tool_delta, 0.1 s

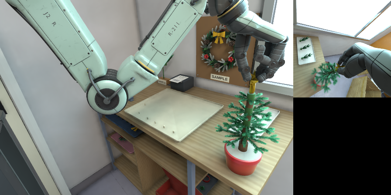R 263 188 447, 0 100 -3, 99 0 -13, 9, tips 20 42 149, 31 70 150, 8 70 150, -13 51 67. Camera 521, -5 44 89, 99 12 0

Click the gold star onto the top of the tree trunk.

R498501479500500500504t500497500i500504500m500503500r500500501
